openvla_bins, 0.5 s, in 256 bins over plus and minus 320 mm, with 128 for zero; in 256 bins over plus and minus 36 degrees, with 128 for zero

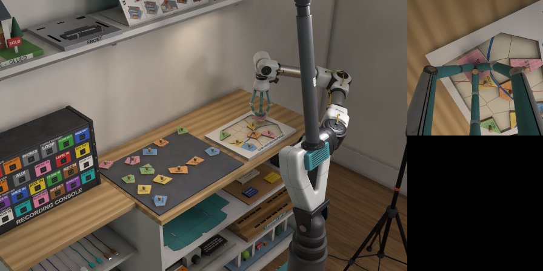R 286 -110 2570, 3 83 56, -15 56 -82, 8, tips 0 -10 199, 8 5 199, -10 6 199. Base. Camera 1332, 0 -85 -53

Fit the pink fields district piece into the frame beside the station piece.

128 129 129 128 128 130 0 128 128 128 128 128 128 128 128 128 128 128 128
